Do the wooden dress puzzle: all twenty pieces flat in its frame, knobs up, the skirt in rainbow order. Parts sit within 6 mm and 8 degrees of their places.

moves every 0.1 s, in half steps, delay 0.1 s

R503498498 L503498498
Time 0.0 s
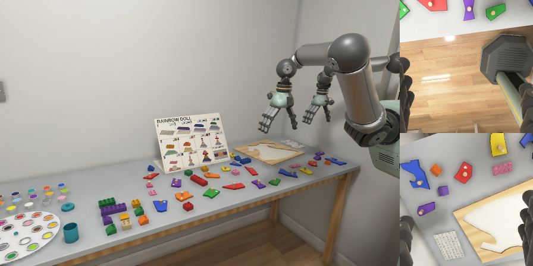C518 R668585598499600500404499472126t500425645i523574647m500574647r477574647e736504561 L584571501500600500596500529126t500576645i523426647m500426647r477426647e601497427

Ri500503499r500503499
Ri500511495r500511495
Ri500517491r500517491
Ri500519489r500519489
Ri500516489r500516489
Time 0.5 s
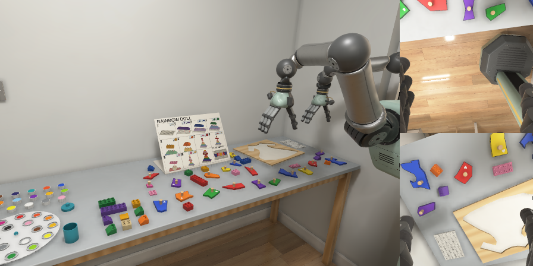C518 R669585598499600500404499472126t500425645i523586641m500574647r477586641e736504560 L584571501500600500596500529126t500576645i523426647m500426647r477426647e601497427

Ri500512491r500512491
Ri500508493r500508493
Ri500505496r500505496
hold
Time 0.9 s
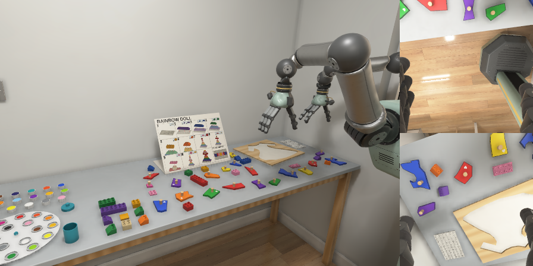C518 R669585598499600500404500472126t500424645i523601630m500574647r477601630e736504560 L584571501500600500596500529126t500576645i523426647m500426647r477426647e601497427

Li500498499r500498499
Li500490495r500490495
Li500486493r500486493
Li500480489r500480489
Li500485491r500485491
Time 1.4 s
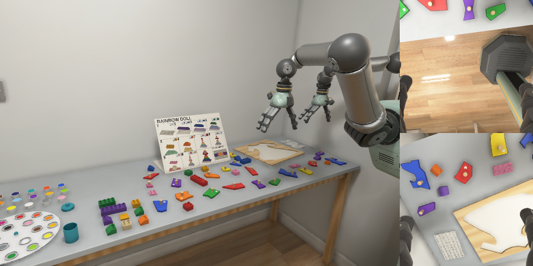C518 R669585598499600500404500472126t500424645i523603629m500574647r477603629e736504561 L584571501500600500596500529126t500576645i523415641m500426647r477415641e601497427

Li500487491r500487491
Li500491493r500491493
hold
hold
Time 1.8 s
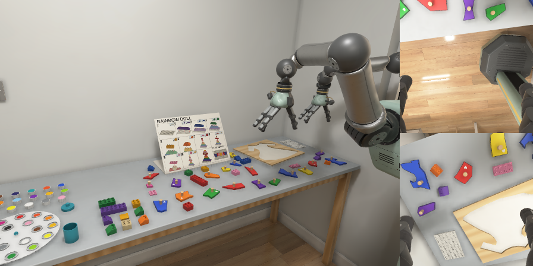C518 R669585598499600500404500472126t500424645i523603629m500574647r477603629e736504561 L584571501500600500596500529126t500576645i523399630m500426647r477399630e601497427

Rt500504500m500496500 L502496499t500496500m500504500
R502494499t500507500m500493500 L502494499t500493500m500508500e512488504
Rt500510500m500491500 L503494498t500490500m500510500e514486503
R503496498t500510500m500490500 Lt500489500m500510500
Rt500509500m500490500 Lt500491500m500510500
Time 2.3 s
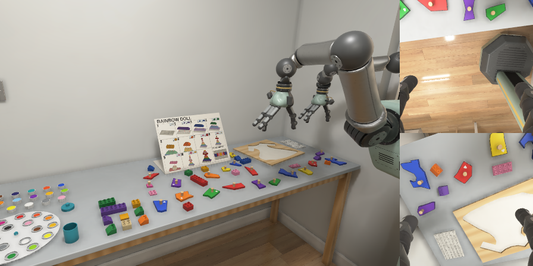C518 R668584598499600500404500472117t500431645i523603629m500566647r477603629e736504560 L584570501500600500596500529117t500569645i523398630m500434647r477398630e603495427

Rt500508499m500489499 L502498499t500492500m500510500
Rt500506499m500489499 Lt500494500m500511500
Rt500506500m500489500 Lt500494499m500511500
Rt500507500m500490500 Lt500494499m500511500
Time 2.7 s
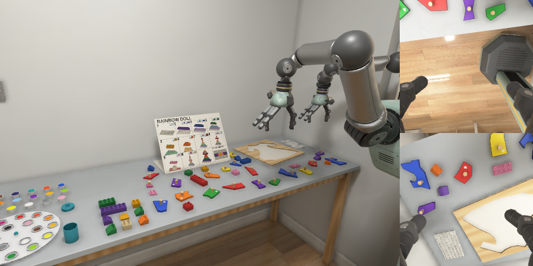C518 R668584598499600500404500472094t500441645i523603629m500553646r477603629e736504560 L584570501500600500596500529095t500559646i523398630m500447647r477398630e603495427

R505496497t500508500m500489500 L506496498t500493499m500511500
Rt500509500m500489500 Lt500492500m500511500
R506498498t500509500m500488500 L503496498t500491500m500512500
Rt500509500m500488500 Lt500491500m500512500
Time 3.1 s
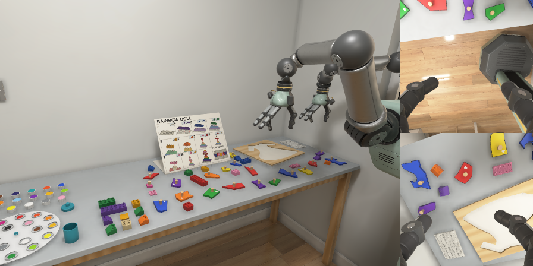C518 R669584598499600500404500472074t500449645i523603629m500540646r477603629e736503560 L585570501500600500596500529075t500552645i523398630m500460647r477398630e603495427

Rt500509500m500488500 Lt500491500m500512500
Rt500508500m500488500 L503498498t500491500m500512500
Rt500509500m500494500 Lt500491500m500506500
Rt500510500m500495500 Lt500490500m500506500
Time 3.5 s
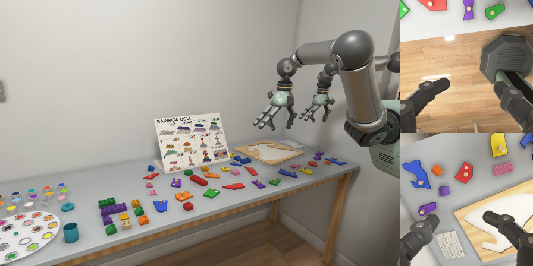C518 R669584598499600500404499472050t500458645i523603629m500526647r477603629e737504560 L585570501500600500596500529051t500542645i523398630m500474647r477398630e603495427

Rt500511499m500496500 Lt500489500
Rt500512499m500497500 Lt500488500
Rt500512500 Lt500488500
Rt500504499i500499501m500493498r500499501 Lt500496499i500500499m500507498r500500499
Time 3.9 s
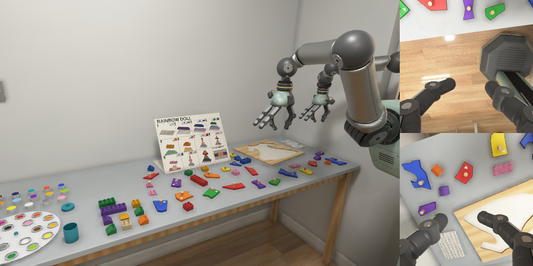C518 R669584598499600500404500472033t500470645i523603629m500521647r477603629e737504560 L585570501500600500596500529034t500531645i523398630m500479647r477398630e603495427

Rt500509497i500494505m500483494r500494505 Lt500492497i500502502m500516494r500502502
R502492499t500502500i500501500m500501500r500501500 L503494498t500497500i500498498m500499500r500498498
R502482499t500502500i500501499m500502501r500501499e497488499 L503484498e499486503
R503470498t500500501m500509503e498472501 L502470499e498472504
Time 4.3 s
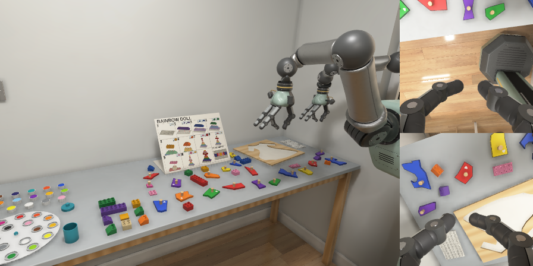C518 R669583598499600500404500472015t500478643i523600632m500511643r477600632e736503560 L585570501500600500596500529016t500522644i523401632m500489644r477401632e603495427

R503460498e498462501 L502458499e498460504
R503452498e496458498 L503450498t500499500e500454504
R503446498e495456496 L503446498e505452504
R503450498e495458496 L503450498e502454503
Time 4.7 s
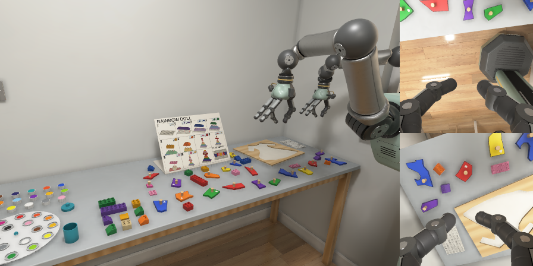C518 R669575598499600500404499472023t500478644i523602630m500519646r477602630e736496560 L585561501500600500596500529024t500522645i523400632m500481646r477400632e604487427

R502456499e494460499 L503456498e498458504
R502460499e496462500 L503458498e496460505
R502462499e498462501 L502460499e495460503
R503456498e497460499 L503458501e498458504
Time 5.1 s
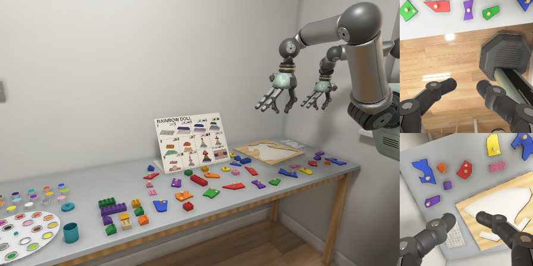C518 R669565598499600500404499472024t500478644i523602630m500519646r477602630e736486559 L585551501500600500596500529024t500522645i523400631m500480646r477400631e604478427

R503458498e498460501 L503458498e498458504
R503456498e497460499 L503456498e499458503
R503458498e497462499 L503458498e499458503
R503460498e497464502 L503460498e498460504
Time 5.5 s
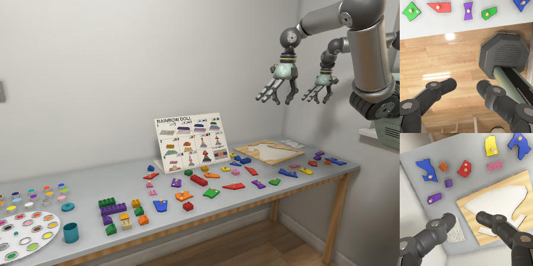C518 R669556598499600500404499472024t500478644i523602630m500519646r477602630e736477559 L584542501500600500596500529024t500522645i523400631m500480646r477400631e604469427

R503460498e497462502 L503458498e497460502
R503458498e497460499 L503456498e498458504
R503458498e497460499 L503458498e498460504
R503466498e498464504 L503466498e492462503
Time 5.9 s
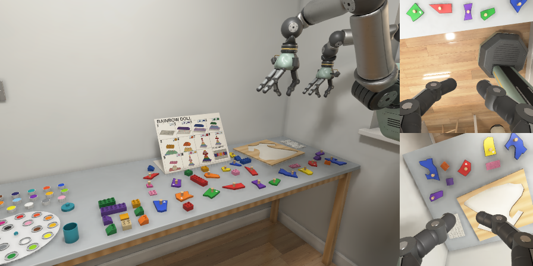C518 R669547598499600500404499472024t500478644i523602630m500519646r477602630e736468560 L585534501500600500596500529024t500522645i523400631m500480646r477400631e604460427

R503478498e499474506 L503478498e489472502
hold
hold
hold
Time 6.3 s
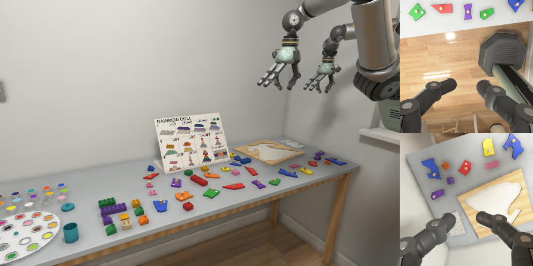C518 R669543598499600500404499472024t500478644i523602630m500519646r477602630e737462560 L585529501500600500596500529024t500522645i523400631m500480646r477400631e603454427

hold
hold
B501500501
B506503507
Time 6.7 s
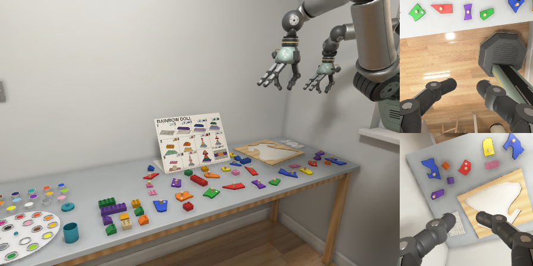C518 R669543598499600500404499472024t500478644i523602630m500519646r477602630e737463560 L585529501500600500596500529024t500522645i523400631m500480646r477400631e603454427

B515508517
B526514529
B535519540
B542523548
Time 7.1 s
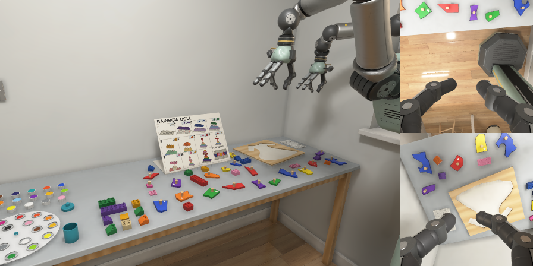C518 R655542601499600500406499466024t500478644i523602630m500519646r477602630e727463566 L577528498500600500594500535024t500522645i523400631m500480646r477400631e600454427

B547526555
B551529559
B552530561
B552530561
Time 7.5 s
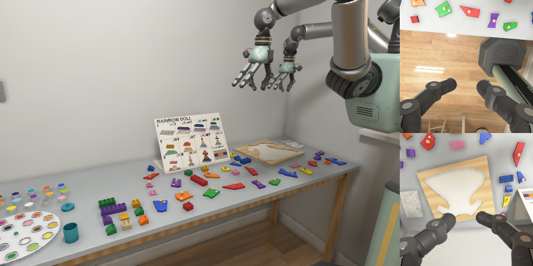C518 R614543606499600500413499450024t500478644i523602630m500519646r477602630e694463583 L555529492500600500587500550024t500522645i523400631m500480646r477400631e591454425

B548528557
B544525552
B538521545
B530516535
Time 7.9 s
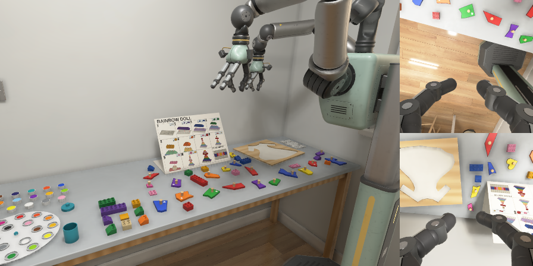C518 R574543603500600500423500437024t500478644i523602630m500519646r477602630e656462594 L534529481501600500577499564024t500522645i523400631m500480646r477400631e581454420

B521511524
B511505513
hold
hold
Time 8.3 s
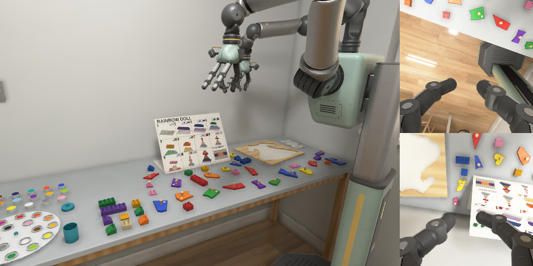C518 R559543601500600500427500432024t500478644i523602630m500519646r477602630e638462598 L527529476501600500573499568024t500522645i523400631m500480646r477400631e578454418

hold
hold
L494502502
hold
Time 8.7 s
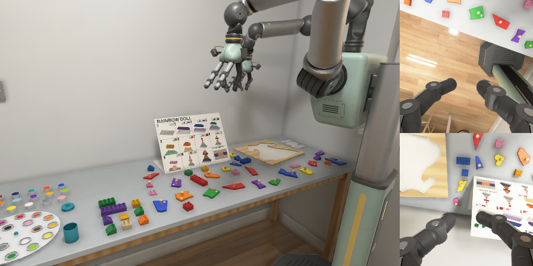C518 R561542601499600500427499432024t500478644i523602630m500519646r477602630e638462597 L529529476500600500573500568024t500522645i523400631m500480646r477400631e578454418

hold
hold
R509500499
R516514492500494500500 L504498500
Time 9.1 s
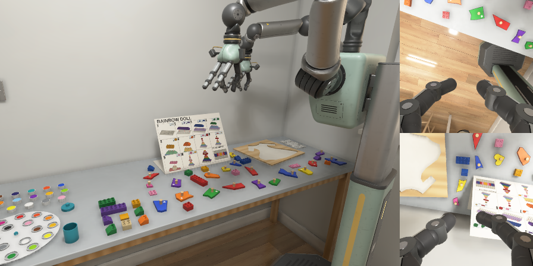C518 R560543601499600500427500432024t500478644i523602630m500519646r477602630e638463597 L528529477501600500573500568024t500522645i523400631m500480646r477400631e577454418

R527532483500486500500
R547558470498472501500
R565578461498460501500
R575588454498448501500
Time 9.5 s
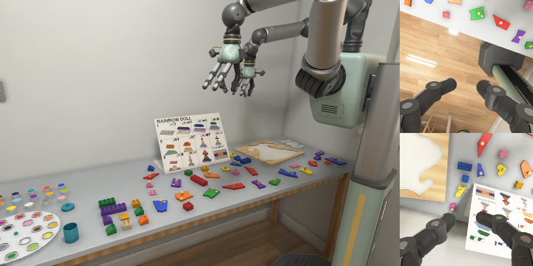C518 R567552596499600500438499422024t500478644i523602630m500519646r477602630e642464603 L527529476501600500573500568024t500522645i523400631m500480646r477400631e577454419

R577592450498440501500e526520540
R576592451497434502500e517520530
R574592452496428500500
R572590454497426499500
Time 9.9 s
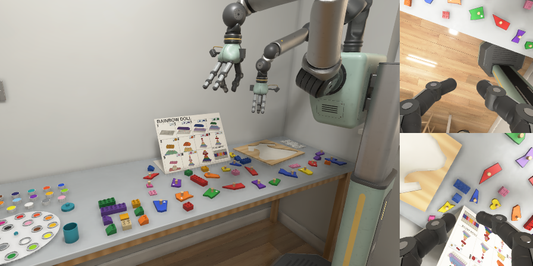C518 R583573586499600498480498402024t500478644i523602630m500519646r477602630e648468612 L528529477500600500573500568024t500522645i523400631m500480646r477400631e577454418

R571588455497426499500
R572588454497426499500e482530509
R571586455497428499500e473532503
R572588454496428498500e462542500
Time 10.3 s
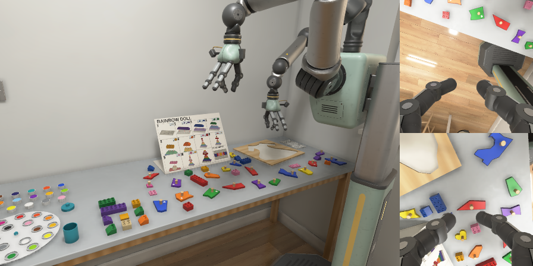C518 R598593576501600497535497406024t500478644i523602630m500519646r477602630e646475616 L528529477501600500573500568024t500522645i523400631m500480646r477400631e577454419

R572590454496428498500e456548498
R575592454497430499500e449556490
R575592454497434499500e450580496
R572590454499442498500e457610511
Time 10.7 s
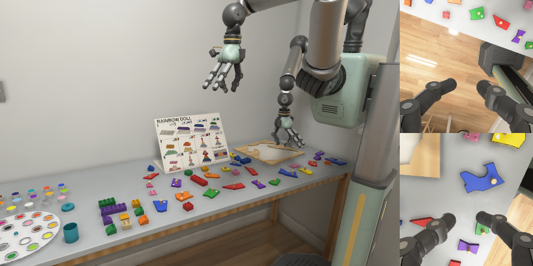C518 R613613566504600497578495437024t500478644i523602630m500519646r477602630e636485615 L528529477500600500573500568024t500522645i523400631m500480646r477400631e577454419

R569586456500450500500e465626508
R556568464500464500500e474598500
R539546475500478500500e488570500
R520526487500490500500e499546506
